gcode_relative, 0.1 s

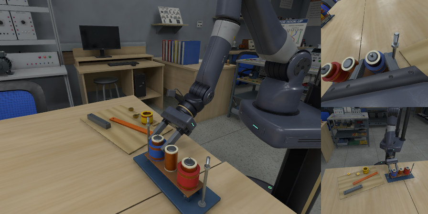R 536 185 848, 66 48 -57, 59 -81 0, 56. Base. Camera 540 636 1160, -2 -92 -39, -100 2 1

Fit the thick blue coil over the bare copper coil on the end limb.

G91 G1 X-0.2 Y0.7 Z-0.3 A0.0 B0.0 C0.0 S71.4
